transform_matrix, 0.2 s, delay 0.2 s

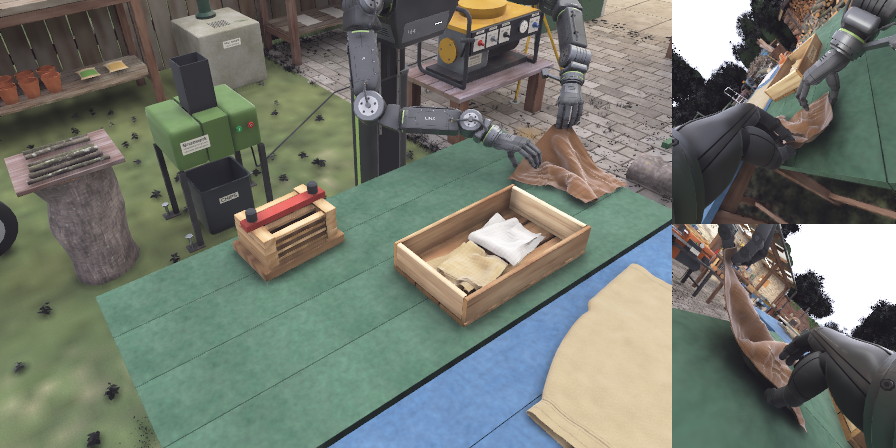R 614 -60 28, 51 18 -84, 79 29 54, 44, tips 13 11 105, 18 67 105, 3 67 105, -11 68 102, -23 70 92. L 598 91 96, 15 -22 -96, -56 78 -27, 0, tips 15 -37 102, 20 -47 105, 4 -45 104, -11 -40 102, -23 -42 92. Base. Camera 1391 -1245 858, -66 44 -60, 59 80 -6
right matrix: -0.345 0.787 0.512 0.614 0.939 0.292 0.184 -0.060 -0.004 0.544 -0.839 0.028; gripper: 0.044; thumb: 0.013 0.011 0.105; index: 0.018 0.067 0.105; middle: 0.003 0.067 0.105; ring: -0.011 0.068 0.102; little: -0.023 0.070 0.092
left matrix: -0.814 -0.561 0.153 0.598 -0.581 0.784 -0.217 0.091 0.002 -0.266 -0.964 0.096; gripper: 0.000; thumb: 0.015 -0.037 0.102; index: 0.020 -0.047 0.105; middle: 0.004 -0.045 0.104; ring: -0.011 -0.040 0.102; little: -0.023 -0.042 0.092
base: 0.000 0.000 0.000

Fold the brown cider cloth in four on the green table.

right matrix: -0.398 0.769 0.499 0.618 0.917 0.337 0.212 -0.081 -0.005 0.543 -0.840 0.028; gripper: 0.036; thumb: 0.013 0.013 0.105; index: 0.018 0.066 0.105; middle: 0.003 0.065 0.105; ring: -0.011 0.066 0.102; little: -0.023 0.068 0.092
left matrix: -0.814 -0.561 0.153 0.598 -0.581 0.784 -0.217 0.091 0.001 -0.265 -0.964 0.096; gripper: 0.001; thumb: 0.016 -0.056 0.092; index: 0.017 -0.034 0.099; middle: 0.004 -0.039 0.101; ring: -0.011 -0.041 0.102; little: -0.023 -0.043 0.092
